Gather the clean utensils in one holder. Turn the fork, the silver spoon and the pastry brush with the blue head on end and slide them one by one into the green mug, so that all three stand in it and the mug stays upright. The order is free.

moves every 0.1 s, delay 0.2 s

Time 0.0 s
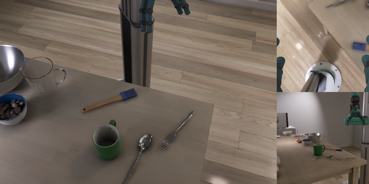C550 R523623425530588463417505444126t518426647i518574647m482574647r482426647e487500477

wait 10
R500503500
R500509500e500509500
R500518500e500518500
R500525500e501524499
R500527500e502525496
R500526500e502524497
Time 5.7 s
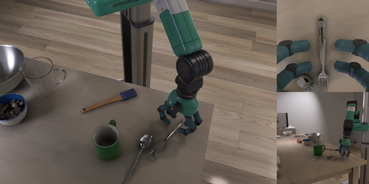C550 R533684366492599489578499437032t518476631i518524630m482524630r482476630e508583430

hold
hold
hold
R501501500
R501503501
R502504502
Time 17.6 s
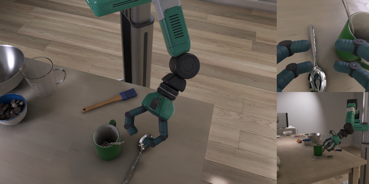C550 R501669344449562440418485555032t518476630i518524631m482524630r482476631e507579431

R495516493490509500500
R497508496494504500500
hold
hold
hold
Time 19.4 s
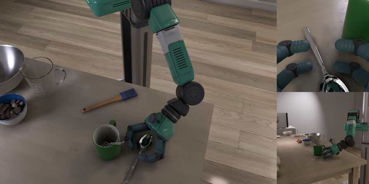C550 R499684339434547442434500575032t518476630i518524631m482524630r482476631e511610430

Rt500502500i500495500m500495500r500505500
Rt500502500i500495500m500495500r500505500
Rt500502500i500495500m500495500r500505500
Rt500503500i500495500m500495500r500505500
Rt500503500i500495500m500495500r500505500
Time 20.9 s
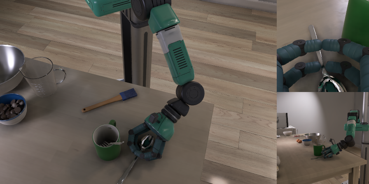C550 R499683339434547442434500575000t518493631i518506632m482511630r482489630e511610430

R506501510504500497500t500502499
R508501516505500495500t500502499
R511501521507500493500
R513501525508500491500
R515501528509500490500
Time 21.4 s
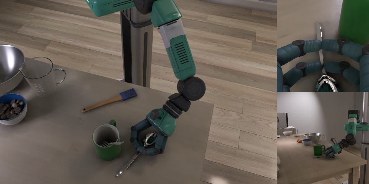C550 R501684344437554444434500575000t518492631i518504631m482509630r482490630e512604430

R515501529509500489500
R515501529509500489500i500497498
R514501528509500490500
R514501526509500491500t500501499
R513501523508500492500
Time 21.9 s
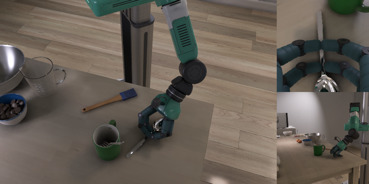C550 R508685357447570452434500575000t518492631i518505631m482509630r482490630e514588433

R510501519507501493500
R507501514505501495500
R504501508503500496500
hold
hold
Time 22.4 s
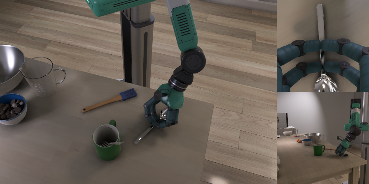C550 R515686368457582462434500575000t518492630i518504630m482509630r482490630e514579435

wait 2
Rt500501499i500498498
Rt500497500i500503500m500502500r500498500
Rt500489500i500513500m500510500r500491500
Rt500485501i500519501m500514501r500487501
R500500500t500487501i500517501m500512501r500488501
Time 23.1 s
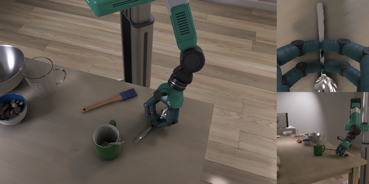C550 R515686369458583463434500575000t518490630i518506630m482510630r482489630e514578436

Rt500494500i500510500r500493500
Rm500503500
Ri500501500
hold
hold
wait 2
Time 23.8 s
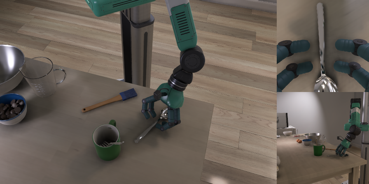C550 R515686369458583463434500575033t518476631i518524631m482524631r482476631e514578436

R500498499498499499500
R500496499496497496500
R498493498495495491500
R497492497494493486500
R497492497495493480500
R497494498498494477500
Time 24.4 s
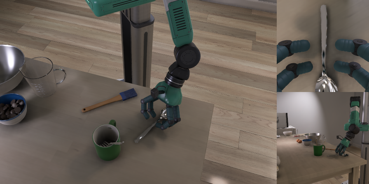C550 R515684368467584456430510571033t518476631i518524631m482524631r482476631e512574436

R497495499501496477500
R497497499503498481500
R497497498504498484500
R498497497504498485500
R497497497506498484500
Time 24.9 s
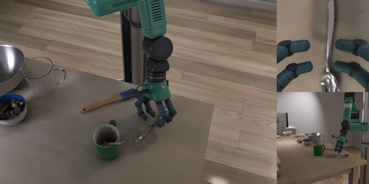C550 R515682367502589454434535566033t518476631i518524631m482524631r482476631e499562434

R496498497510498483500
R496499496513498482500
R495500496517496485500
R493501496519495489500
R495502496518494495500
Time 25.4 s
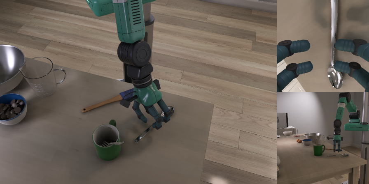C550 R515680366526590466441543569033t518476631i518524631m482524631r482476631e487562430

R495504496519494503500
R494506495519494510500
R495509495516495516500
R496510496511497516500
R498508497506498513500
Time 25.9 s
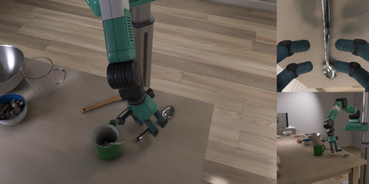C550 R511682365528596503435517574033t518476631i518524631m482524631r482476631e481575423

R499505499503499508500
R500503500501500504500
R500501500
hold
hold
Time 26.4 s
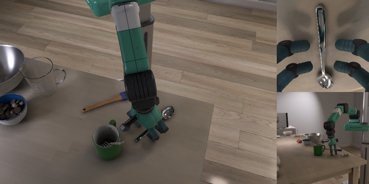C550 R510686364511599511432499574033t518476631i518524631m482524631r482476631e486588422

hold
R500501500
R501503500499499500500
R501505500
R501506501
R500506500
R500506500
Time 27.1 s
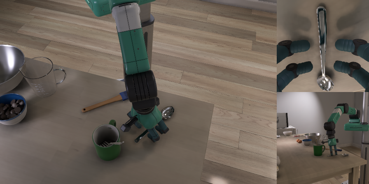C550 R510687364511599511432500573033t518476631i518524631m482524631r482476631e487588422

R500505500
R500505500
R500505500
R500506500
hold
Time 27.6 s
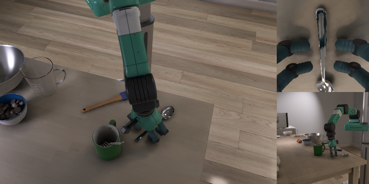C550 R510690364511599510432500573033t518476631i518524631m482524631r482476631e487590421

R500500500
hold
hold
R500500500
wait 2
Rt500506500i500495500m500495500r500505500
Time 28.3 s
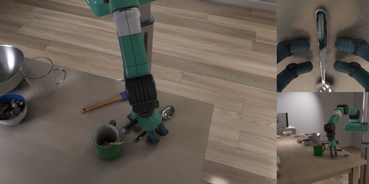C550 R510690364511599510432500573032t518476631i518524631m482524631r482476631e487591421

hold
Ri500495500m500495500r500505500
Rt500502500i500495500m500495500r500505500
Rt500502500i500495500m500495500r500505500
Rt500502500i500495500m500495500r500505500
Rt500503500i500495500m500495500r500505500
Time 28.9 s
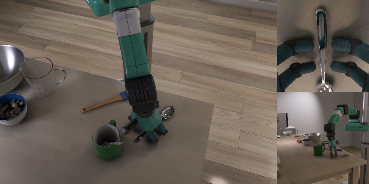C550 R510690364511599510432500573021t518482631i518519631m482518631r482482631e487591421

Rt500504500i500495500m500495500r500505500
Rt500504500i500495500m500495500r500505500
Rt500504500i500495500m500495500r500505500
Rt500504500i500498500m500495500r500500499
Rt500500499i500498499m500498499r500502499
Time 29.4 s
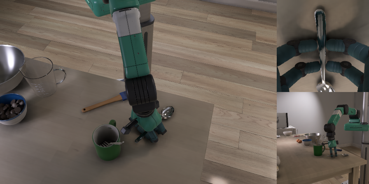C550 R510690364511599510432500573009t518486631i518511631m482511631r482489631e487591421

Rt500501498i500495497m500496497r500505497
Rt500503497i500494496m500495496r500507497
hold
Rt500502499
Ri500496498r500505498
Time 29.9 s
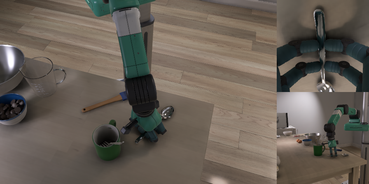C550 R510690364511599510432500573005t518488630i518509630m482509631r482490630e487591421

hold
Ri500497499m500497499
hold
R500498500499498501500
R500492500496496503500
R500482500492492506500
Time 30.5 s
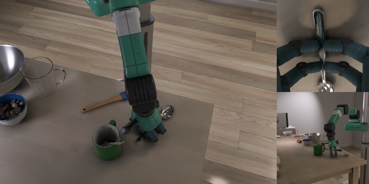C550 R510690364511599510432500573004t518488630i518508629m482508629r482491630e487591421

R500473501488488510500
R498467501484483512500
R497464502481479512500
R495462501480475510500
R494463501480473508500
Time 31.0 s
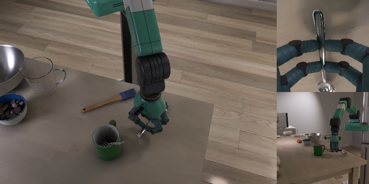C550 R509679364497600491418502557004t518488630i518508629m482508630r482491631e491575426

R493464499480472505500i500498500r500505496
R491465498480471502500
R489465496481471498500
R487466494483470495500
R485468491484472492500
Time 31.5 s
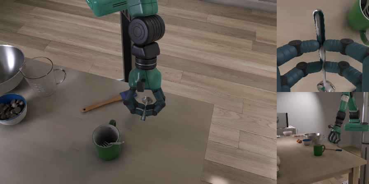C550 R506662362499591458401506516004t518488630i518509630m482508630r482491630e490550438

R484470488485473490500
R483472486486473489500
R480473482486471489500
R478475477486470490500
R476478473486469493500
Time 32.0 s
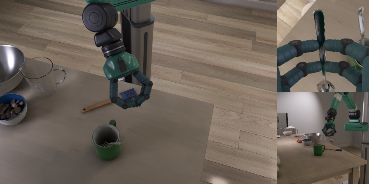C550 R499643356540571442410517459005t518488630i518509630m482508630r482491630e472540441

R477482472486470496500
R479488473487474499500
R484495477489480500500
R491501483493486501500
R497504490496492501500
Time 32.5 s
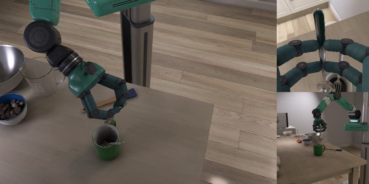C550 R488633343571555456443509418005t518488630i518509630m482508630r482491630e453553432

hold
R500501499
hold
hold
R499505501
R498512501
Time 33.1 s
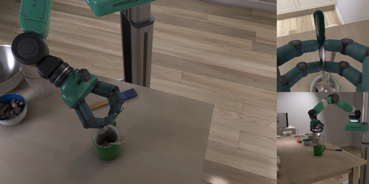C550 R487635340575554461452504413005t518488630i518509630m482508630r482491630e450562428

R497521501
R497526501
R497530501
R496530501
R496529501t500503498m500497499r500506496
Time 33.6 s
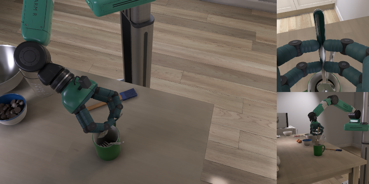C550 R486640340575554461451504413005t518488630i518509630m482508630r482491630e449566426

R497525501
R498520501
R499517501
R499512500t500502499i500496498
R500508500
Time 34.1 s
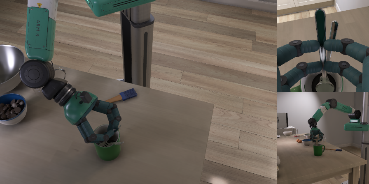C550 R484655341575553461451504413004t518489630i518509631m482509631r482491630e447575423

R500503500
hold
hold
R500500500500500499500t500501499i500498499m500498499r500503498
R499500500t500500499i500499500m500499500r500501500
R499500500t500498500i500502500m500502500r500498500
